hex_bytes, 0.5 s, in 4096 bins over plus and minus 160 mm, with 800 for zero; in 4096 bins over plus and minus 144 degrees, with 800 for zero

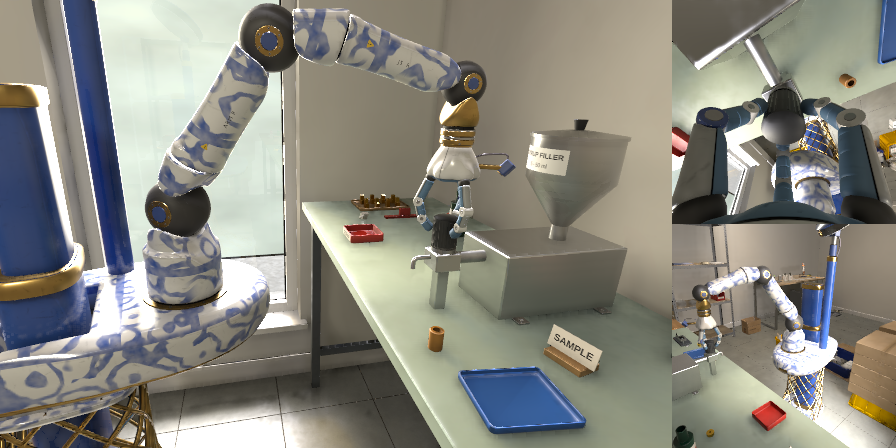R 214 223 706, 0 100 0, -70 0 -72, 45, tips 0 -30 147, 25 16 147, -28 15 147. Base. Camera 396, 1 30 95, 100 -2 0

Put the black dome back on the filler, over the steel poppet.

7FA8067E58027FE5669DE8007A88038398228007D281D805800800800
